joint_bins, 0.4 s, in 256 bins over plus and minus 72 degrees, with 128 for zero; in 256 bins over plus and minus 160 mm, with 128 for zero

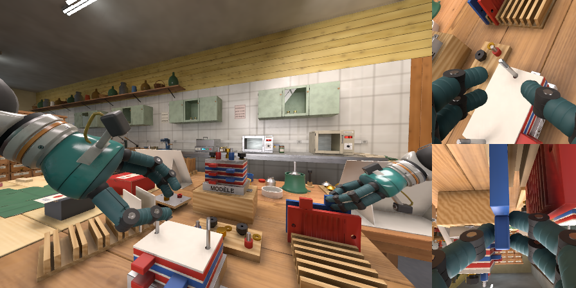R joints 89 69 -112 57 9 60 -21, 600 -319 127, 30 79 -54, -94 35 -2, 9, tips 0 -15 146, 12 12 148, -12 12 147. L joints 38 56 -20 132 69 -61 56, 429 87 198, 42 -70 -58, -86 -11 -49, 30, tips 0 24 145, 12 -23 147, -12 -23 147. Torso joints 471. Base. Head 1 1. Camera 198 2 293, 100 1 -3, 1 -100 0

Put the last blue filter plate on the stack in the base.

135 133 127 134 124 128 134 0 128 155 109 128 106 114 128 107 115 170 129 125 94 171 93 129 60 128 128 128 128 128 128 128 128 128 128 128 128 128 128 128
